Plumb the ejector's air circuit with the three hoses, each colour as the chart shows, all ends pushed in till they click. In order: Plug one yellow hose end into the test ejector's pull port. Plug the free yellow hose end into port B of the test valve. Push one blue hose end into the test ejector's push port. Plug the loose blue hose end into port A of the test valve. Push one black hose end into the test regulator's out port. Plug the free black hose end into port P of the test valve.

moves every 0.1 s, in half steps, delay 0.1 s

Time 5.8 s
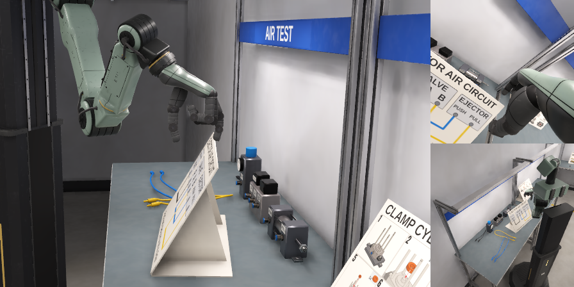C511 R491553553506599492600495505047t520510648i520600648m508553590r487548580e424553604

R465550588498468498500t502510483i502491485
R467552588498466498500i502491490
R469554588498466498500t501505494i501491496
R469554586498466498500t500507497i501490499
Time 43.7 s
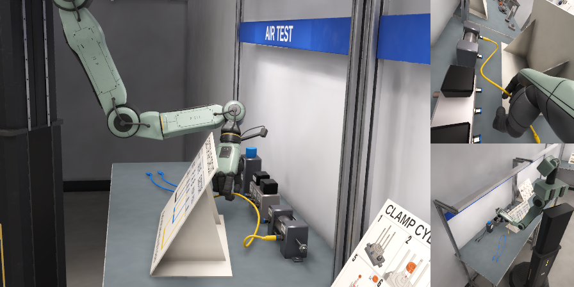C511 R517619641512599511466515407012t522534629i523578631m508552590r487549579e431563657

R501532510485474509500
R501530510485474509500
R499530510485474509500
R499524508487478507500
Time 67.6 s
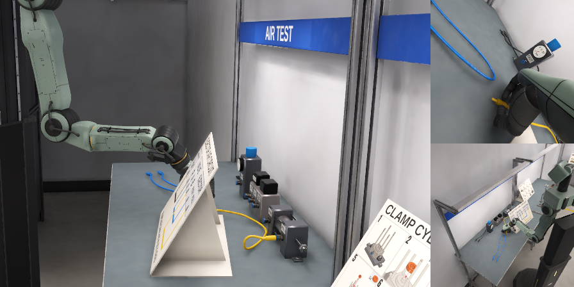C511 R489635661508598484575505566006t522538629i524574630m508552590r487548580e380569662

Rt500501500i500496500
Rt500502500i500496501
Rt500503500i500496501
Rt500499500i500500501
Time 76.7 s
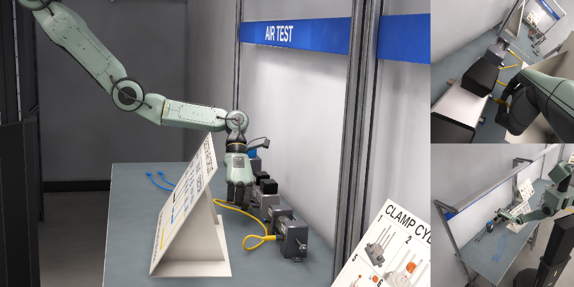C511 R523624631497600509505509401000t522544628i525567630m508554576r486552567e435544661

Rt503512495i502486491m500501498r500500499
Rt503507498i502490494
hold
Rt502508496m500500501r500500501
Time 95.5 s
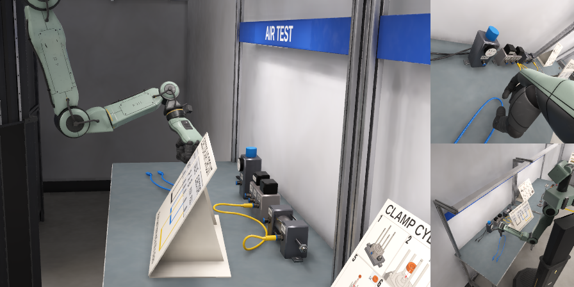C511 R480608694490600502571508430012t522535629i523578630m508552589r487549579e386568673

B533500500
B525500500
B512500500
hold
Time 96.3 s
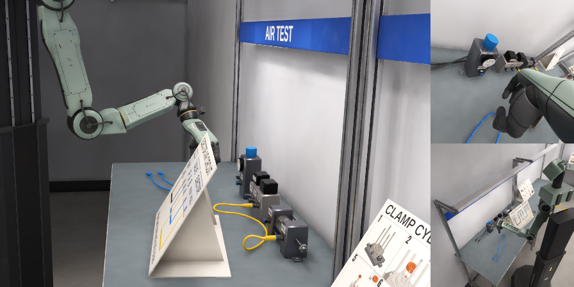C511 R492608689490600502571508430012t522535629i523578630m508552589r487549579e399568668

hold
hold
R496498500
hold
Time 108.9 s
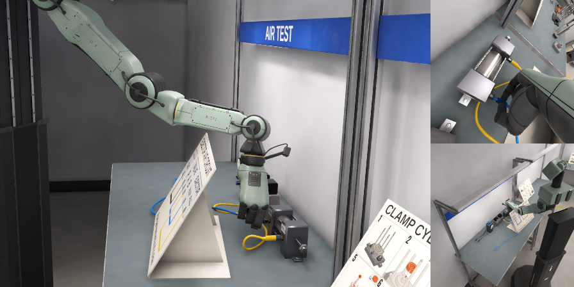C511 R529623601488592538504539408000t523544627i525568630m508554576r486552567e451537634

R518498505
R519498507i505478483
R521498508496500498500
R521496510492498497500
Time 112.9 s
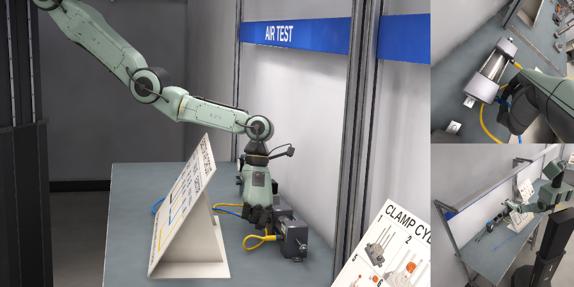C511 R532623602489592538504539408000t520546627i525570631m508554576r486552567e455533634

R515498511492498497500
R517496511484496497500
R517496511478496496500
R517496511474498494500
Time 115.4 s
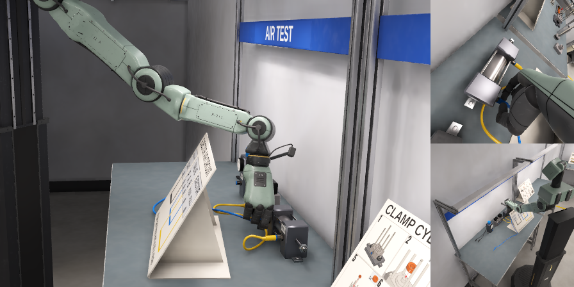C511 R533624602488592538505539408000t521544628i525569631m508554576r486552567e456532633

R492470493i500500499
R491464491t500499500
R493466491t501495501i500504500m500499506r500498505
R492474493t501491501i499507500m500500507r501497508
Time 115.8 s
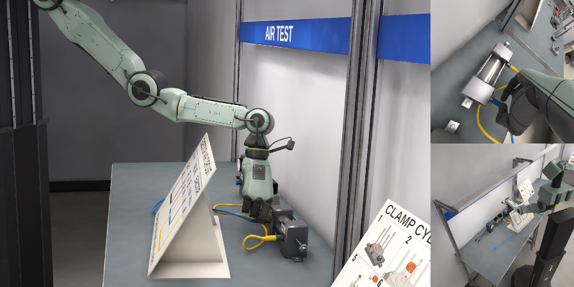C511 R532617600489592538505538408000t521544627i525570631m508554576r486552567e452536634

R496486496t501492501i498507500m500500507r501497508
Rm500500507r500499506
Rm500499506r500499504
Rm500499505r500500503
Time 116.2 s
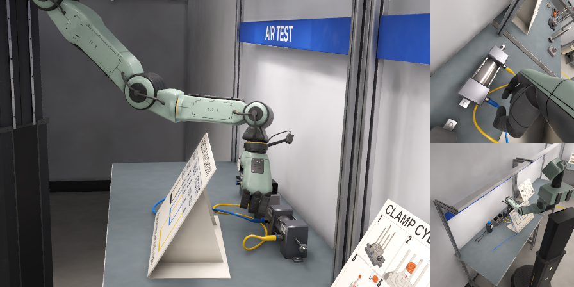C511 R531614599488592538505539408011t522536628i523578631m508553585r487549576e451538634

hold
hold
R494496522498494500500
R487494543496488500500
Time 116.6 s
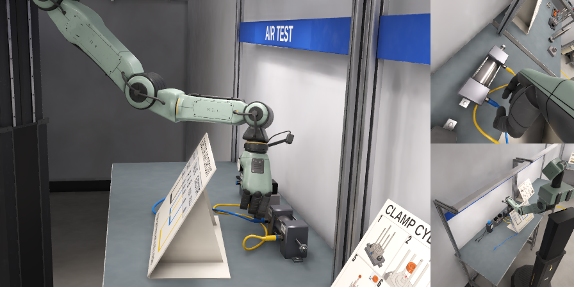C511 R531614600488592538505538408011t522535629i523578631m508552589r487549579e451538634

R477494564494482500500
R470492580494478498500
R465494590494476498500
R465496596492474497500
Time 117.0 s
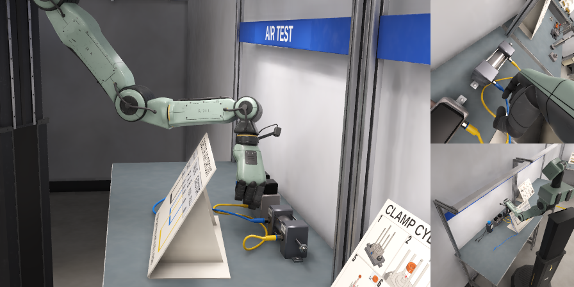C511 R525612615485594531519534408011t522535629i523578631m508552589r487549579e442548643

R465500598492472497500
R462502599494472498500
R460502599494472498500
R459504597494472498500
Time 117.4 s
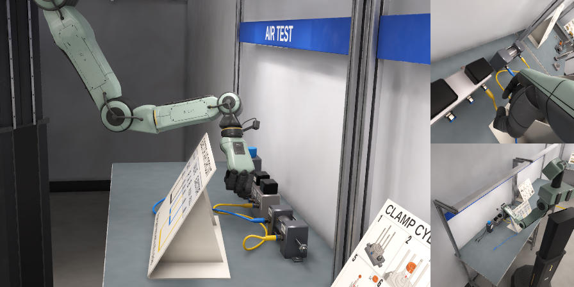C511 R517612635482596521539527412011t522535629i523578631m508552589r487549579e428558654

R457504595496472496500
R455504595496472496500
R455504593496472496500
R453504593496472494500
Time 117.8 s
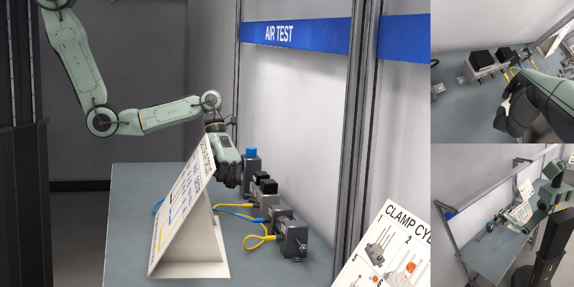C511 R507612656482598512558521421011t522535629i523578631m508552589r487549579e414565661

R451506593496472494500
R451506593498472494500
R451506591498472494500
R451508589498472494500
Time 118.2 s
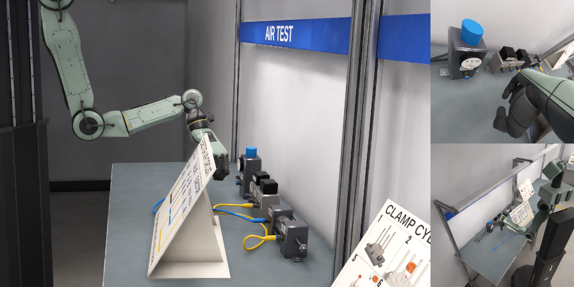C511 R497613676485599505574515435011t522535629i523578631m508552589r487549579e401568664

R449510590500472494500
R449510590501472492500
R449512588501472492500
R449514588503472492500
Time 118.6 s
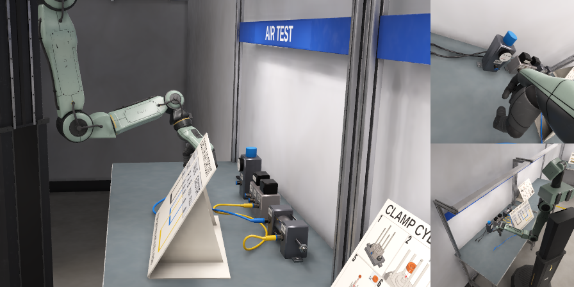C511 R486615696491600501587508452011t522535629i523578631m508552589r487549579e390570664

R449516586502472494500
R449518586502472494500
R454524581502472494500
R459524571502474494500
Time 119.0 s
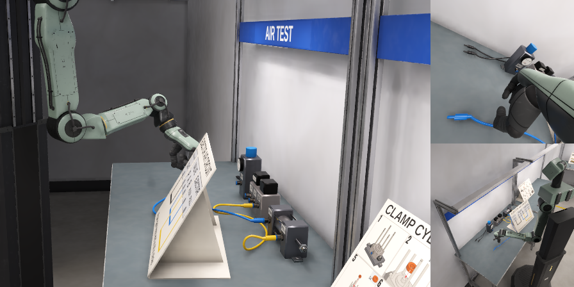C511 R475619715496600499596503472011t522535629i523578631m508552589r487549579e384570662

R466520556504482496500
R477516540504488496500
R488510521502492498500
hold
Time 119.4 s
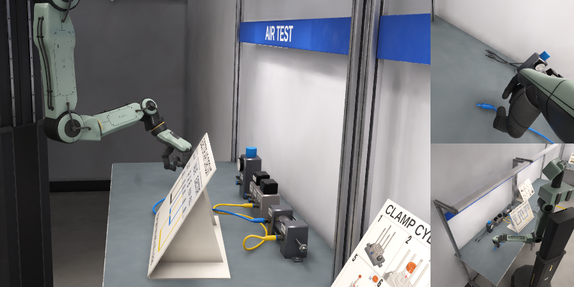C511 R469623726500600500599500484011t522535629i523578631m508552589r487549579e382570661

hold
hold
hold
R501518512502500500500
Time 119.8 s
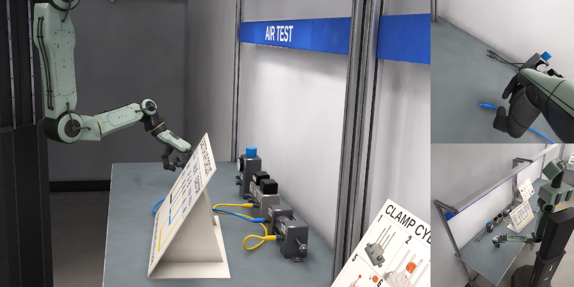C511 R469623726500600500599500485011t522535629i523578631m508552589r487549579e382570661

R502534520504500500500
R503536518
R501534512
R500530506502500498500
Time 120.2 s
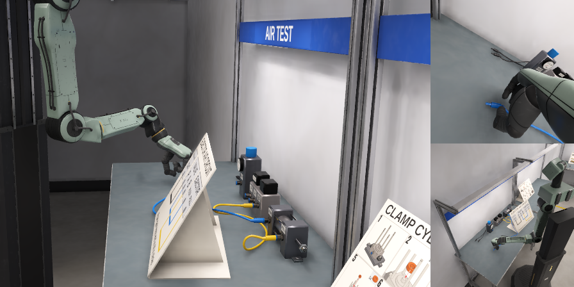C511 R469630730500600502599501485011t522535629i523578631m508552589r487549579e383570662

R500526500
R500516498
hold
hold
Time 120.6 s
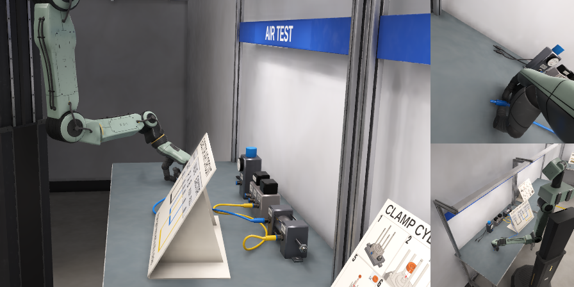C511 R469635730500600502599500485011t522535629i523578631m508552589r487549579e384570663

Rt500502500i500498500
Rt501505500i501495500
Ri501495500
Rt500503500i501495500
Ri501495500
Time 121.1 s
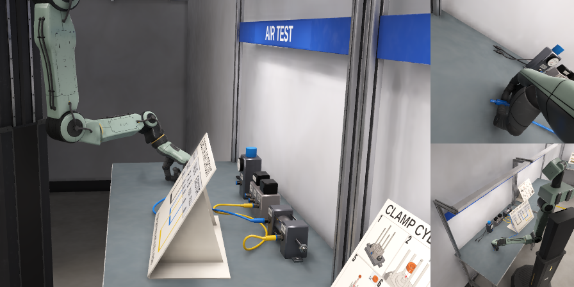C511 R469635730501600503599500485004t523540629i524574631m508552589r487549579e384570663

Ri500495500
Rt500501500i500495500
Rt500502499i500496498
Rt501511494i502489493m500500497r500500498
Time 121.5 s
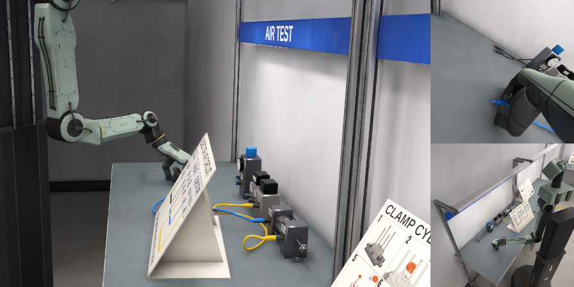C511 R469635730501600503599500485001t522540629i524569631m508552589r487549579e384570662

Rt503520489i504482488m500499496r500500496
R500498500t503522488i504481487
R500488500t503522488i504480487m500500496r500500497
R498476500i504480488m500500496r500500497
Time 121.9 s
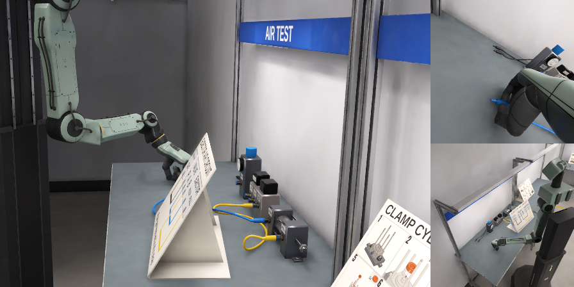C511 R469634730501600503599500485000t522542627i525567629m508551586r487549576e384570662

R498462500m500500496r500500497
R500452500m500500496r500501497
R502456500m500500496r500501497
R502466500
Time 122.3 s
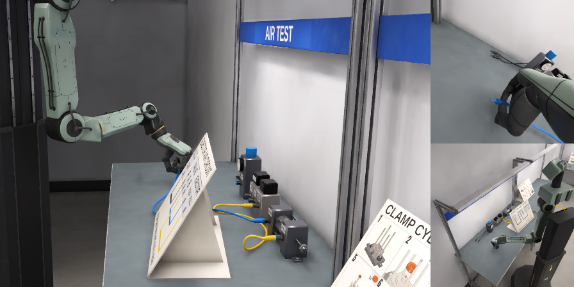C511 R469625730501600503599500485000t522543628i525567630m508552580r487549572e383570662

R500482500m500501497r500501497
hold
R500500502
Rm500502499r500501498
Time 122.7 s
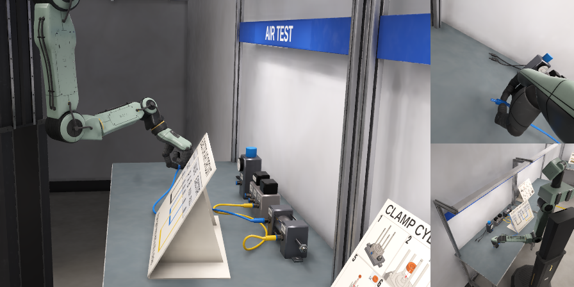C511 R469622730501600503599500485000t522543628i525567630m508553577r487551569e383570662

hold
hold
R507490484500508500500
R516478469502518500500
R526472452502526500500
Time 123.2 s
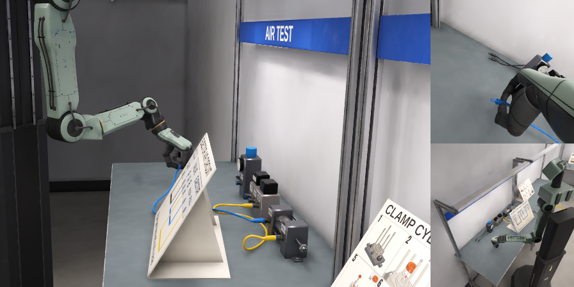C511 R470621729501600503598500483000t522543628i525567630m508554576r487551567e384570662

R533470440502532500500
R537472433502536500500
R539476429500536500500
R542482425500536498500
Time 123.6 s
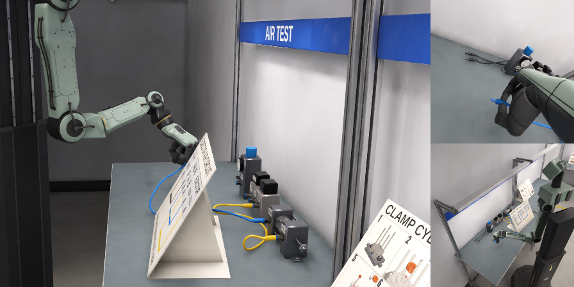C511 R476615717501600505592501460000t522543628i525567630m508554576r487551567e385570663

R542488423500538498500
R542492423500538498500
R542494423502538498500
R542498421502538498500
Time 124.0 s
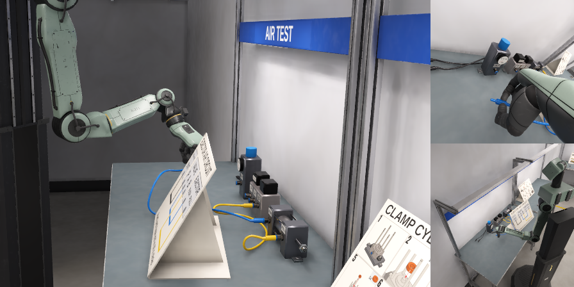C511 R486612700504600506577501436000t522543628i525567630m508554576r487551567e388570664

R542500421500536498500
R542502421500536498500
R542502421500538498500
R544504421500538498500
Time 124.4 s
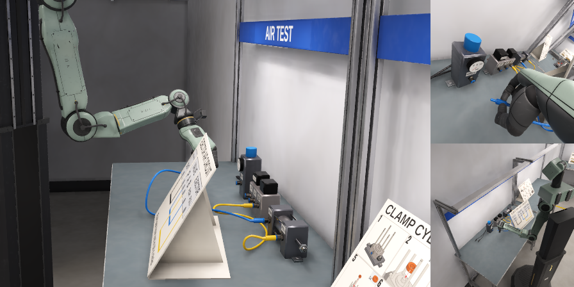C511 R495612682506600507556502417000t522543628i525567630m508554576r487551567e394569665

R544506421500536498500
R544508421500536498500
R544510421498538496500
R544512421498538496500
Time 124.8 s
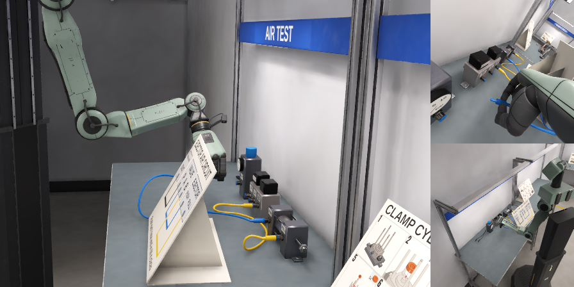C511 R505613665509599507530504405000t522543628i525567630m508554576r487551567e405567665

R542516423500536498500
R539524431500532498500
R537534441498528496500
R525540466498518498500
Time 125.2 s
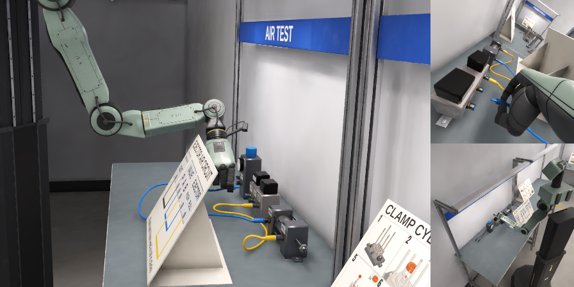C511 R515617647512599504503504400000t522543628i525567630m508554576r487551567e417563664

R511538489
R502524500
R500508500500500498500t503522488i504478486
hold
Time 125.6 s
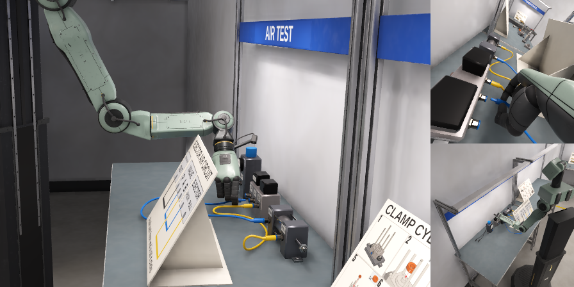C511 R518624643513599503495503400000t522543628i525567630m508554576r487551567e423561663

hold
hold
hold
R506496506
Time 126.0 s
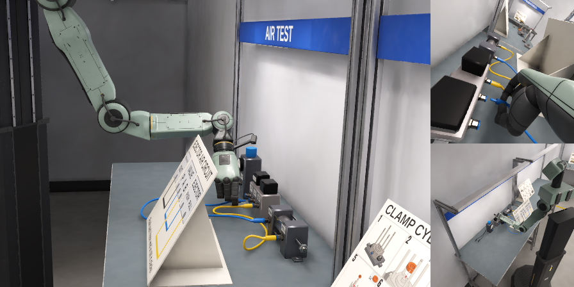C511 R518625642514599503494504400000t522543628i525567630m508554576r487551567e422561663

R511494511500500500500
R513496509
R512500505
R510500503
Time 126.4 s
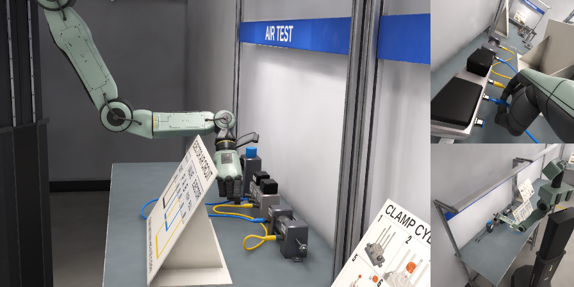C511 R520624644514599503494503400000t522543628i525567630m508554576r487551567e425560664

R512498503
hold
hold
hold
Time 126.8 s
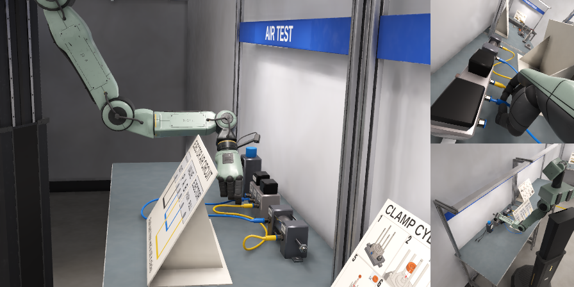C511 R521624644514599503494503400000t521543628i525567630m508554576r487551567e426560664

hold
R508498503
R498498502
R488498499
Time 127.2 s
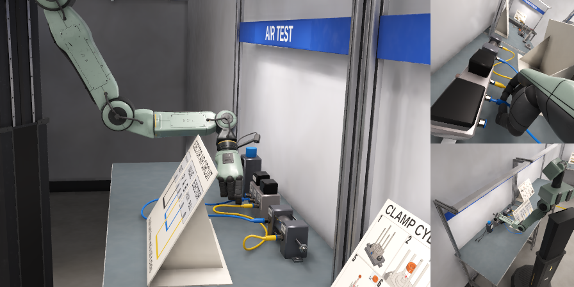C511 R521624644514599503494504400000t521543628i525567630m508554576r487551567e426560664

R488500499
hold
hold
hold
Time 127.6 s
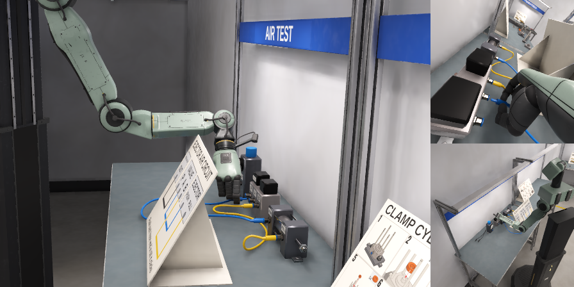C511 R519624644514599503494504400000t521543628i525567630m508554576r487551567e423561664

hold
R502502498496500500500t504523487
R502504496494500500500
R502504496492500499500
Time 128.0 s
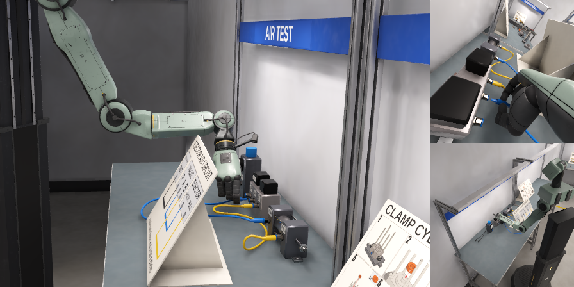C511 R519624644514599501494502400000t521543628i525567630m508554576r487551567e424561664

R502502496494500498500
R504502500496500498500
R508500501
R510500501
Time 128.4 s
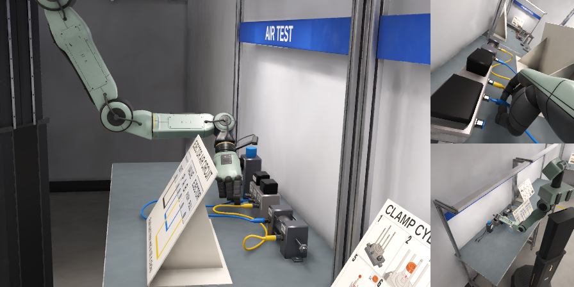C511 R520625643515599497494498400000t521543628i525567630m508554576r487551567e424560664

R510500501
hold
hold
hold
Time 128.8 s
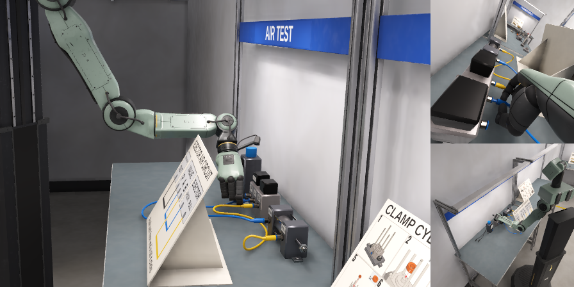C511 R522625643515599497494498400000t521543628i525567630m508554576r487551567e426559665

hold
R504498500
R508498503
R512498505
R516498507
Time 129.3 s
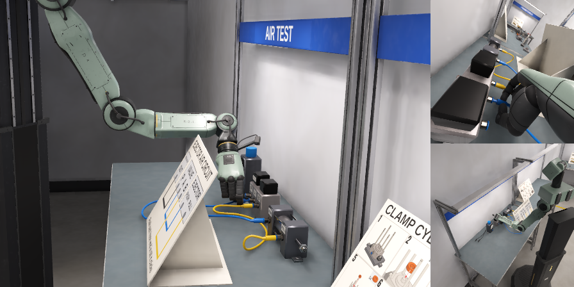C511 R522625643515599497494498400000t521543628i525567630m508554576r487551567e427559665

R519498507502500500500
R517498507504500500500
R517496507508500501500
R518498507514498503500
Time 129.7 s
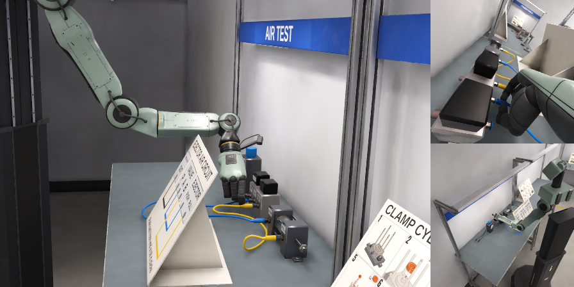C511 R524625644515599498493499400000t520544628i525567631m508554576r487551567e429558665

R518498505522498504500
R520498505524498504500
R520498505522498504500
R518498507504498500500
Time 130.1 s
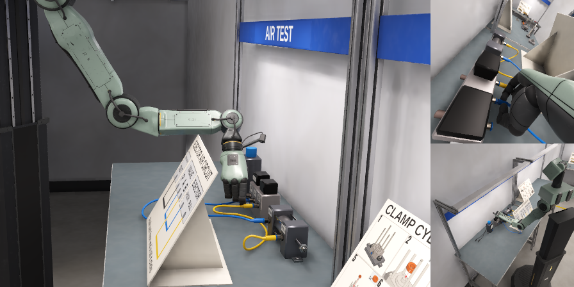C511 R524625644512599512493513401000t519544628i525567631m508554576r487551567e430557662

R515500509484498497500
R511500509474498496500
R511498511472498496500
R511500509482498497500
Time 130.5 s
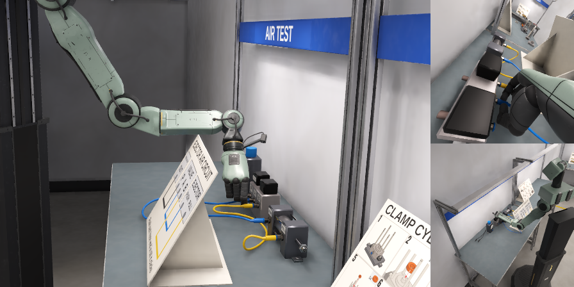C511 R525624645513599505493506400000t519544627i525567631m508554576r487551567e431557664

hold
R512500507498498500500
hold
hold
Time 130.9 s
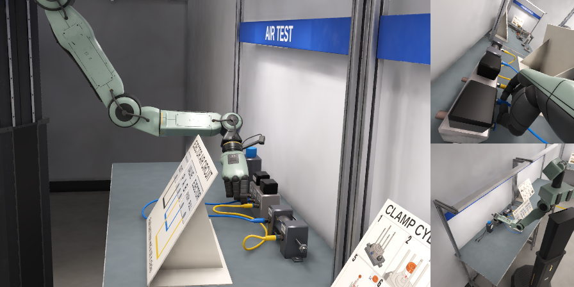C511 R525624644515599497493498400000t519544627i525568631m508554576r487551567e431557666

R506500502
R498500500
R496500500
R494500500
